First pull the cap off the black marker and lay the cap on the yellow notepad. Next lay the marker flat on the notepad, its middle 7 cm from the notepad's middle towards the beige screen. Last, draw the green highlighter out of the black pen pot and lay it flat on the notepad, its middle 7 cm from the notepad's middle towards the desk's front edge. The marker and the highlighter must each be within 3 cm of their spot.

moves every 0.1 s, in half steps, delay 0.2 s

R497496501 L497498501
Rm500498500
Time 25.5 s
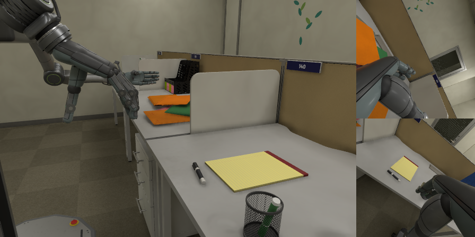C516 R455540379500600500594500534114t518487647i525624648m505625649r485625645l467623622e390436313 L454543617572486432431489428114t518513647i525376648m505376649r485375645l467377622e321541598

Ri497500500m500477498r500488501l500497501
Ri495500500m500448482r500451492l502474508
Ri494500499m502438454r502431465l507437495
Rm503457450r503444438l509430461
Ri498502499m502483467r503476447l506458446
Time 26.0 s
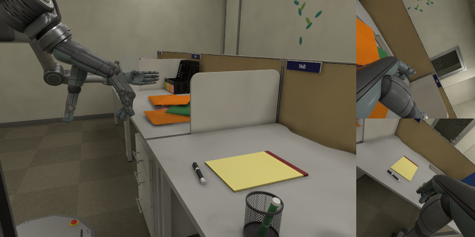C516 R455540379500600500594500534097t518487647i521623648m504581637r485587641l468603629e391436313 L454543617572487432431489428114t518513647i525376648m505376649r485375645l467377622e321541598

Rl501490460
Rm500499493l500501486
Rm500500495r500500498
Rm500500496l501500498 Lm500502500
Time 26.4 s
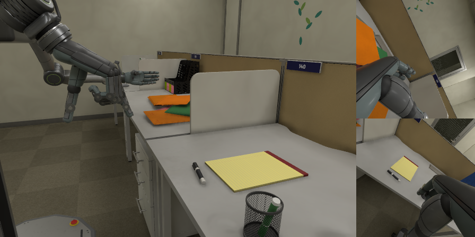C516 R455540379500600500594500534081t518487647i518621649m507552593r488547580l474545575e390436313 L454543617572487432431489428114t518513647i525376648m505376649r485375645l467377622e321541598

Li498500500m500523498r500513501l500503501
Rl501500498 Li495500500m500552482r500549492l502526508
Li494500499m502562455r502569465l507563495
Rl500501499 Lm503543450r503555438l509570461
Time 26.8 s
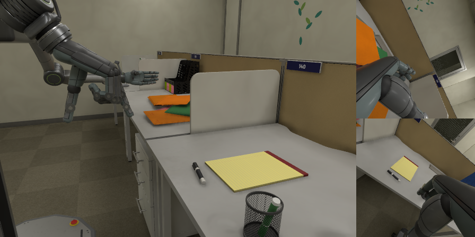C516 R455540379500600500594500534081t518487647i518621649m507552588r488547579l475545573e390436313 L454543617572487432431489428111t518513647i524376648m505393648r485385646l467381624e321541598

Lm502517467r502524447l506542446
Rl500501499 Lr501504473l501510460
Lm500501493l500499486
Lm500500494
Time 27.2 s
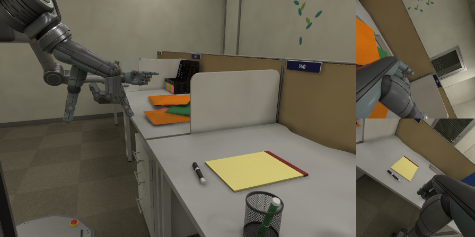C516 R455540379500600500594500534081t518487647i518621649m507552588r488547579l475546572e390436313 L454543617572487432431489428083t518513647i519376647m507448595r488452582l475455581e321541598

Rt500505501i500498500 L499498497501500498500t500496501i499508502l501499496
R507496507498502499500t500508501i500495500 L509492479509506497500t500492501i499511502
R517496518497502498500t500510501i500493500 L520486458520512492500t500490501i500513501
R528496530495502497500t500510500i500494499 L532478433530520487500t500490500i500511500
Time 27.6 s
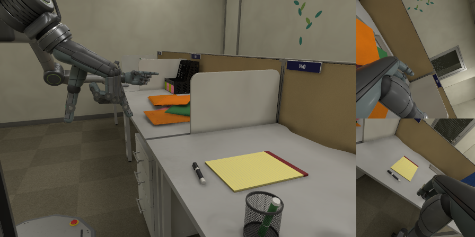C516 R455540379500600500594500534076t518490648i518617650m507552588r488547579l475547571e390436313 L454543617572487432431489428078t518510648i518381649m507448588r488453579l475454572e321541598

R536498540494502498500t500510500 L540474418535524483500t500490500i500510500
R543498548492504497500t500510500i500495499 L545470407541528482500t500490500i500509497
R548498554491504499500t500509499i500493500 L549468400544530481500t500491499i500510491
R551498560489504498500t500510493i500490495 L551466394548532479500t500490494i500510486
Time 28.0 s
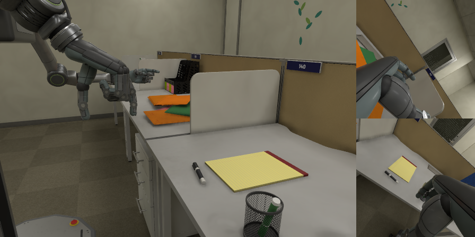C516 R460540384501600497595500532058t518504648i518608650m507552588r488547579l475547571e386455311 L459541605564494423424506436056t518496648i518396649m507448588r488453579l475454571e327542596

R555496562489504498500t500511486i500489489 L553464391550532478500t500489486i501509484
R558496565491504496500t500509484i500491485 L552464388550534478500t501490483i502508490
R558496565489504495500t501506488i501492486 L553462387550534478500t501492487i501504496
R558496565488504497500t501506493i501492491 L552462386550534478500i500503499
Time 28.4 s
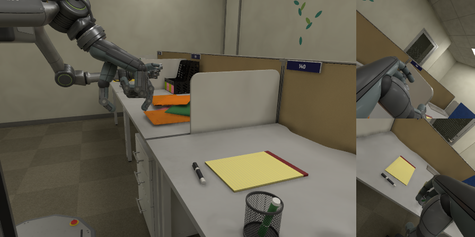C516 R470540393502600491596501529036t518519638i518594641m507552588r488547579l475547571e390488319 L468536587550509414416530455034t519481638i519411631m507448588r488453579l475454571e339543592

R558496565488504497500t501506497i501496496 L553462384552534479500t500497498
R558494565488506497500t500503499i500497499 L553460384552534479500t500498499i500501500
R558496565489506498500 L554460382553534478500
R556496564489506498500 L552460381551534476500t500498500
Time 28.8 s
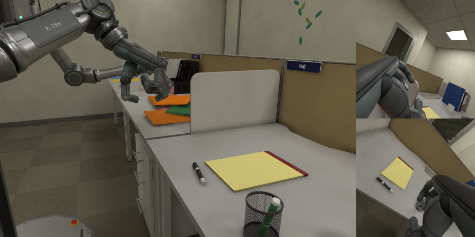C516 R480540403503599485596501527024t520526628i520585629m507552588r488547579l475547571e401514338 L476531568535529411415550483026t519475629i520415629m507448588r488453579l475454571e354541588

R557496562488504497500t500501500i500499500 L552460381551534476500t500499500
R557496562489504495500t500503499i500497499m500500498r500501498l500500498 L552460381552534479500
R559494563489506495500t500499500i500500501m500500501r500501500l500500499 L551460380552534479500
R559496563489506495500t501500500m500500501r500500501 L552460378552532479500
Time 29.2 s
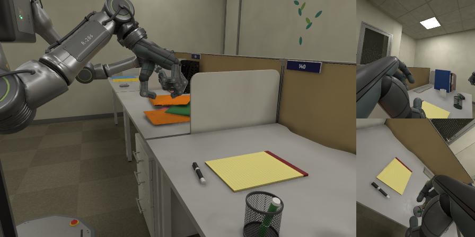C516 R490539413504598479597501524022t519527628i520584629m507552588r488548579l475547571e412529361 L485526548524550417423561515024t519473628i520415630m507448588r488453579l475454571e371537581

R559496563488506497500l500500501 L550460377551532476500
R557496562488504497500 L550460377551532476500
R557496562489504495500i500500499 L549460379550534478500
R556496561489504495500 L547462378550534478500
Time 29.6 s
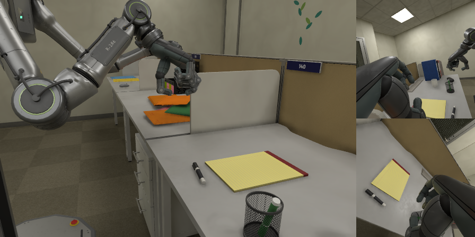C516 R501539423504596473598501520022t520528628i520584630m507552589r488548579l474547571e420536383 L493521528517570431436561547024t519473628i520415630m507448588r488453579l475454571e389529570

R552496559489504495500 L546462379550532478500
R545496551491504496500 L541464388548530479500
R534496539493504496500 L533470407540524483500
R523496527495502497500 L522478433528518487500
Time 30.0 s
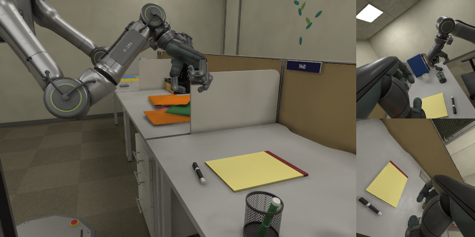C516 R510539432505594468598501518022t520528628i520584629m507552589r488548579l474547571e427537402 L502517509516585451455551573024t519473628i520415630m507448588r488453579l475454571e405517556

R512496515 L510486463517510492500
hold
hold
L497496501
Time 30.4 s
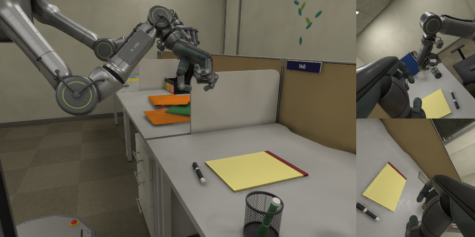C516 R515539436505594465599501517022t520528628i520584629m507552589r488548579l474547571e429536410 L506514499517591463466541585024t519473628i520415630m507448588r488453579l475454571e414507546

hold
hold
hold
L494496501
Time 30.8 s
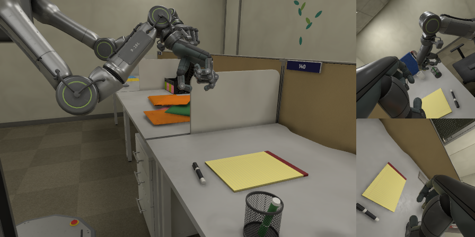C516 R515539436506593465599500517022t520528628i520584629m507552589r488548579l474547571e429536411 L506514499518592464466540585024t519473628i520415630m507448588r488453579l475454571e414506546

R494496501
hold
L494496501
R497496501
hold
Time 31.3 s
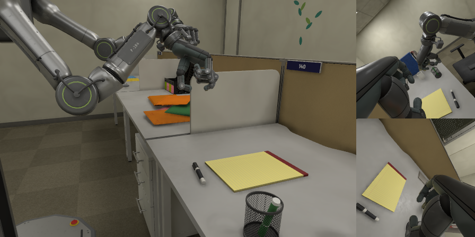C516 R514539436506593465599500517022t520528628i520584629m507552589r488548579l474547571e429536411 L506513499518591464466540585024t519473628i520415630m507448588r488453579l475454571e414507546

hold
R497498501 L497500501
R497506501e502508504 L497506501e503504502
R497516501e502520504 L496516502e503514502
R497530501e502532504 L496530502e503528502
R496542502e501544506 L496542502e503538502
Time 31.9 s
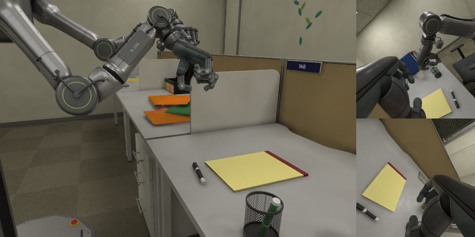C516 R514539436506593465599500517022t520528628i520584629m507552589r488548579l474547571e429537411 L506514498518591464466540585024t519473628i520415630m507448588r488453579l475454571e414507546

R496554502e497552505 L497554501e502548501
R497562501e495558504 L497562501e502552501
R497562501e495558504 L497562501e502554501
R497558501e499556504 L496558502e501552503
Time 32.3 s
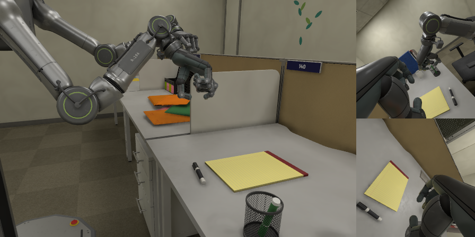C516 R514547436506593465599500517022t520528628i520584629m507552589r488548579l474547571e429543411 L506522499518591464466540585024t519473628i520415630m507448588r488453579l475454571e414513546

R497552501e501554506 L496554502e503550502
R497552501e502554504 L496552502e503550502
R497552501e502554504 L497554501e503552502
R497550501e502554504 L497552501e503550502
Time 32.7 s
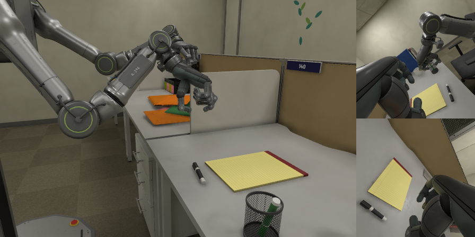C516 R514557436506593465599500517022t520528628i520584629m507552589r488548579l474547571e428553411 L506532499518591464466540585024t519473628i520415630m507448588r488453579l475454571e414523546

R499552502e502554504 L497552501e503550502
R499552502e501554506 L496552499e503550502
R496552502e502554504 L494552501e503550502
R496550502e502554504 L496552502e503550502
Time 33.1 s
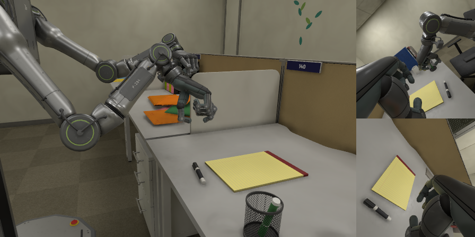C516 R514566436506593465599500517022t520528628i520584629m507552589r488548579l474547571e428562411 L506541499518591464466540585024t519473628i520415630m507448588r488453579l475454571e414532546

R497550501e502554504 L496552502e503550502
R497550501e502554504 L497552501e503550502
R497552501e502554504 L497552501e503550502
R497554501e501554503 L497552501e503550502
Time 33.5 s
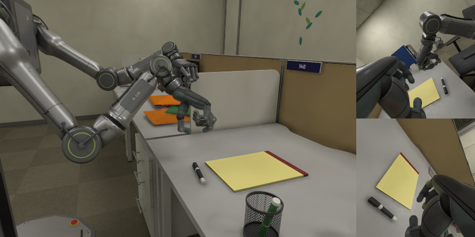C516 R514575436506593465599500517022t520528628i520584629m507552589r488548579l474547571e428571411 L506550499518591464466540585024t519473628i520415630m507448588r488453579l475454571e414541546

R497552501e502554504 L497552501e503550502
R497552501e502554504 L497552501e503550502
R499552502e502554504 L497552501e503550502
R499546502e505552503 L497546501e503548502
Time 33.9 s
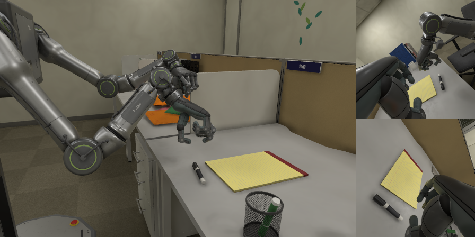C516 R514584436506593465599500517022t520528628i520584629m507552589r488548579l474547571e428580411 L506559498518591464466540585024t519473628i520415630m507448588r488453579l475454571e414550546

R497538501e509548504 L496538502e507546504
R497524501e508534503 L496526502e505532503
R497512501
hold
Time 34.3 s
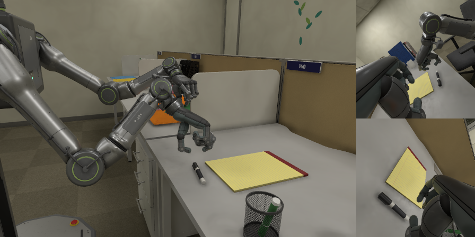C516 R514592436506593465599500517022t520528628i520584629m507552589r488548579l474547571e429589411 L506567499518591464466540585024t519473628i520415630m507448588r488453579l475454571e414559546

hold
R498502503
R499518516i500499500
R501538532498502499500
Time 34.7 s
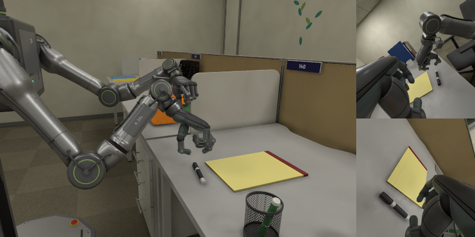C516 R514593436506593465599500517022t520528628i520584629m507552589r488548579l474547571e429591411 L506568499518591464466540585024t519473628i520415630m507448588r488453579l475454571e414561546

R501556549 L497498501
R503566557
R502566554
R500560543
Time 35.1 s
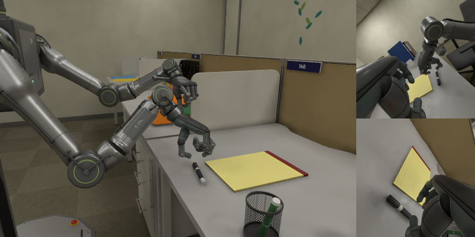C516 R515600441506593464599500516021t520528628i520583629m507552589r488548579l474547571e427593416 L506568499518592464466540585024t519473628i520415630m507448588r488453579l475454571e414561546

R500550529501500498500
R499542516
R498536506
R496534502
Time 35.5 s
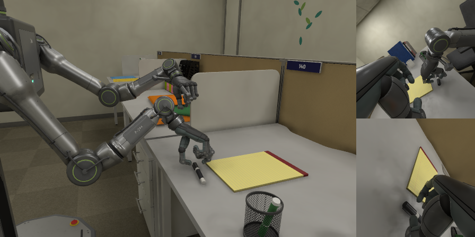C516 R516610448506593464599500516021t520528628i520583629m507552589r488548579l474547571e421596424 L506568499518591464466540585024t519473628i520415630m507448588r488453579l475454571e414561546

R497522501
hold
R497514501i500500501
Rt500500501i500500501
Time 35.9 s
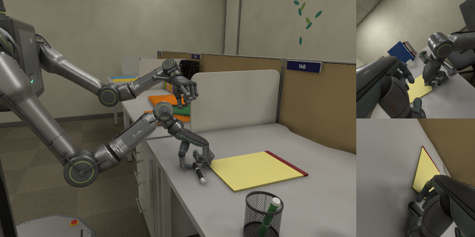C516 R516613448507593465599498516021t520528627i520583629m507552589r488548579l474547571e419597425 L506568498518591464466540585024t519473628i520415630m507448588r488453579l475454571e414561546

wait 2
R497510501t501503501i500498501
R497506501t501504501i500496501
hold
Rt501503500i501495500
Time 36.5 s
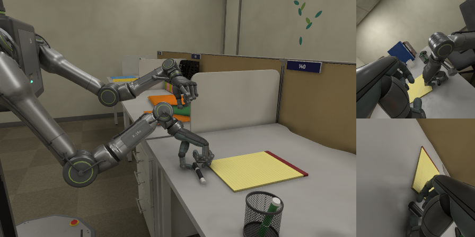C516 R516613448508593465599498516019t520530628i520582629m507552589r488548579l474547571e419598425 L506568499518591464466540585024t519473628i520415630m507448588r488453579l475454571e414561546

Ri501495500
hold
Rt500502500i501495500
R496506499t500502500i500495500
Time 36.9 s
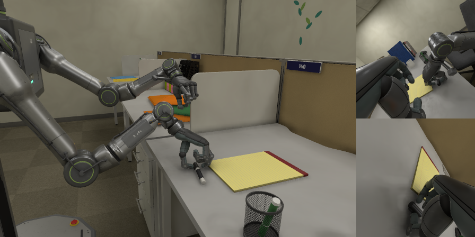C516 R516613449508593465599498516014t521534628i520579630m507552589r488548579l474547571e419598425 L506568499518591464466540585024t519473628i520415630m507448588r488453579l475454571e414561546

Ri500496501
Rt500502501i500496501
Rt500503501i500496501
Ri500496501
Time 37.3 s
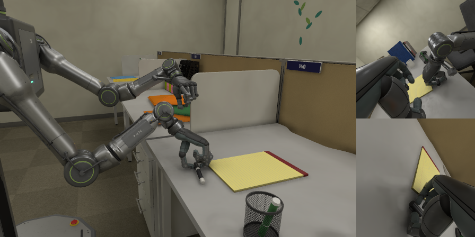C516 R516613449507593465599499516009t520536628i521575629m507552588r488548579l474547571e419597425 L506568499518591464466540585024t519473628i520415630m507448588r488453579l475454571e414561546

Rt501503500i501496501
Rt501499500i500499500
Rt501501499i500498499m500500498r500500498l501500499
Rt501504498i501496498m500500496r500500496l501500497
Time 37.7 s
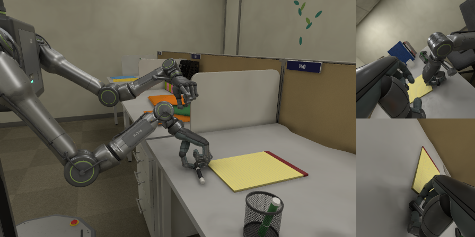C516 R516613449507593465599499516005t520538628i522571629m507552588r488548579l474547571e419597425 L506568499518591464466540585024t519473628i520415630m507448588r488453579l475454571e414561546

Rt501505498i501495498
Rt501506498i501495499m500500496r500500496l501501497
Rm500500496r500500497l501501497
R497502501m500500496r500500497l501501497
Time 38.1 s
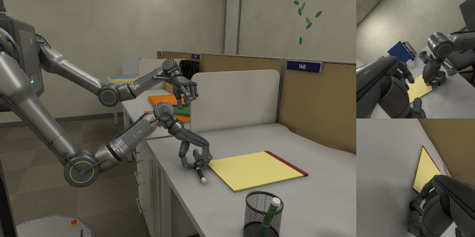C516 R516614449506593465599499516005t520538627i522570628m507552585r488548575l475547568e419597425 L506568498518591464466540585024t519473628i520415630m507448588r488453579l475454571e414561546

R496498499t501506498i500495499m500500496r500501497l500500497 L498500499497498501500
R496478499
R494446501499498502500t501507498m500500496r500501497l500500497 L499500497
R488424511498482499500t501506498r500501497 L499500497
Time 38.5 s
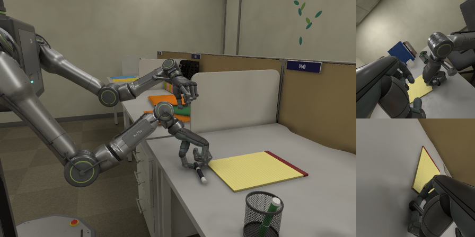C516 R516613449506593465599500516005t520538627i522570629m507552579r489548571l475548564e419597425 L506568498518591463466541585024t519473628i520415630m507448588r488453579l475454571e414561546

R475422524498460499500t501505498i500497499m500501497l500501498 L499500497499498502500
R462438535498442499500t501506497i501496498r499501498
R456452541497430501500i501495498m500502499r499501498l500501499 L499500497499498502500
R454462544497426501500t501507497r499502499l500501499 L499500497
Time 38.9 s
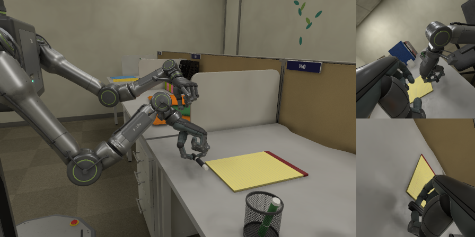C516 R514603451511593465596499528004t520539628i522570629m507552575r489549568l474548561e422596424 L506569498517591463465541584024t519473628i520415630m507448588r488453579l475454571e414561545

R454466544499424502500r500502499 L499500497499498502500
R455468542499424502500 L499500497
R455468542499424502500 L499500497497498501500
R455470542499422502500 L499500497
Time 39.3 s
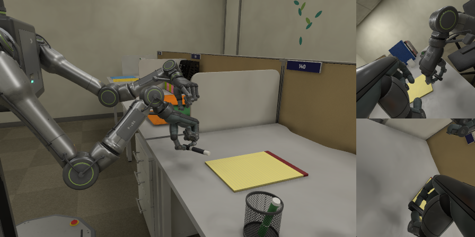C516 R507597458524592471576500565005t520539628i522569629m507554575r488551567l474550560e421597420 L507569497517591462464541584024t519473628i520415630m507448588r488453579l475454571e414561545

R455470542500422500500 L498500499
R455472542502422501500 L498500499499500502500
R455472542501424503500 L498500499
R455476542501424503500
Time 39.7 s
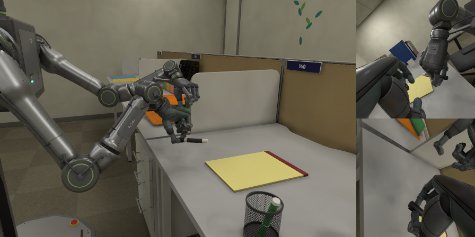C516 R501592465535592482541502591005t520539628i522569629m507554575r488551567l474550560e423595414 L507570497517591461463542583024t519473628i520415630m507448588r488453579l475454571e414561545

R458478542499424502500 L498500499500498500500
R458480542499422502500
R458480542499422502500
R463482538501428503500
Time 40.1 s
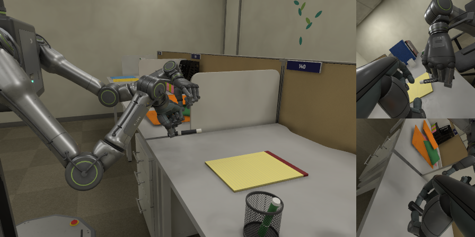C516 R494589473539592498499503600005t520539628i522569629m507554575r488551567l474550560e428592411 L507570496516591461462542583024t519473628i520415630m507448588r488453579l475454571e414561545

R468484534501438503500
R477488523501456503500
R486492514
hold
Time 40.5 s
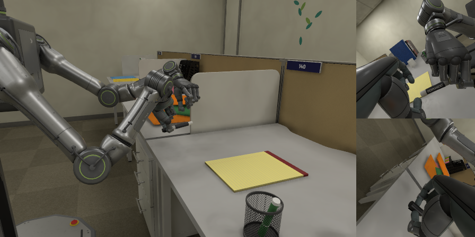C516 R489586480537592512461503592005t520539628i522569629m507554575r488551567l474550560e433588413 L507570496516591462462542583024t519473628i520415630m507448588r488453579l475454571e414561544

R496498502500496500500t501506497i500497499
Rt501504498i500499500
Rt501503498m500499502r500499501l501500501
Ri500499500r500499502l501499502
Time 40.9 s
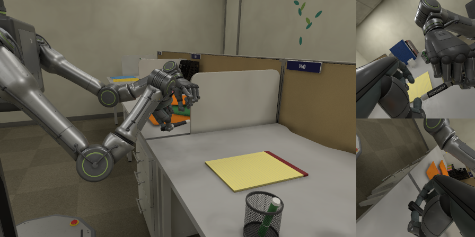C516 R488586481535592515454503589005t520539628i522570629m507554575r488551567l474550560e435587414 L507570496516591462462542583024t519473628i520415630m507448588r488453579l475454571e414561544

Rm500499503r500499502
Rl500499502
hold
L499508497499500502500i500501500
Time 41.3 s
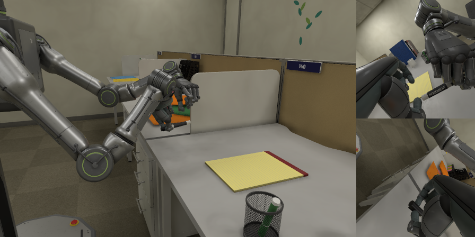C516 R488586481535592515454503589005t521539628i521571629m507553577r488550569l474549562e435587414 L507570496516591462462542583024t519473628i520415630m507448588r488453579l475454571e414561544

L503530485t500497499i500503499m500500499r500499499l500500499
L505548477498502503500t500499500i500501500m500500501l500500501
L506556473t501497500i501503500m500500501l500500501
L507552476t501495499i501505499m500500499r500500499l500500499
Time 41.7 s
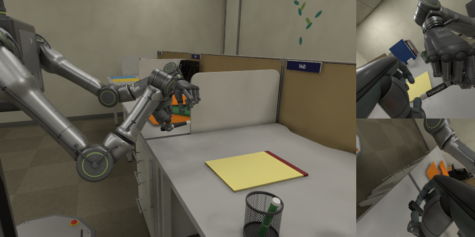C516 R488586481535592515454503589005t521539628i521571629m507553578r488550569l474548563e435587414 L508573495515591461462542582022t519472628i520417629m507448588r488452578l475454570e414561544

L504546479t500501500i500501500m500500499r500500501l500500499
L503536485t500499500i500502500r500500501
L501522491t500498501i500504501m500500501l501500501
hold
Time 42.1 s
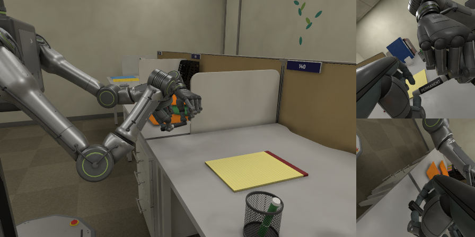C516 R488586481535592515454503589005t521539628i521571629m507553578r488550569l474548563e435587414 L509582491514591460462542582018t520470628i521420629m507448588r488452578l474454570e414562541

Lt501496500i501505500
Lt501496500i501505500
Li500505500
Lt500497500i500505500
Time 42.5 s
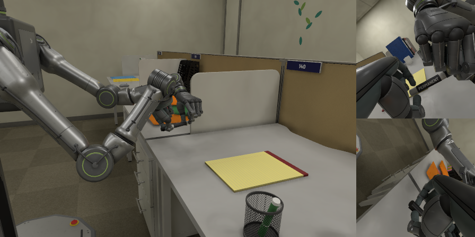C516 R488586481535592515454503589005t521539628i521571629m507553578r488550569l474548563e435587414 L510584490514591460462542582011t521466628i521425630m507448588r488452579l475454571e414562540

Lt500497500i501505500
Lt500497500i501505500
Lt499500500i501505500
Ri501497499m500500501r500500501l501500501 Lt500493496i501508495m500500498r500500498l500500498
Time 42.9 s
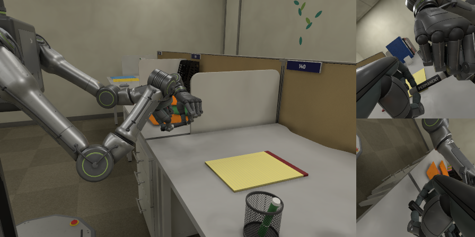C516 R488586481535592515454503589005t521539628i521571629m507553578r488550569l474548563e435587414 L510584490514591461462542582005t521462628i522431630m507448588r488452579l475454571e414562540

Rt500507497i501494497 Lt502484491i503515490m500500496r500500496l500500497
R496498499t501511495i502490495m500500499r500500499l501501499 Lt503476486i504520485l501500497
R491498499m500501498l500501498 Lt502478488i504519487m500500496r500500496l501499497
R488498497t501512495i502490496m500501497r499501497 Lt503477489i505521487m500500496r500500497l501499497
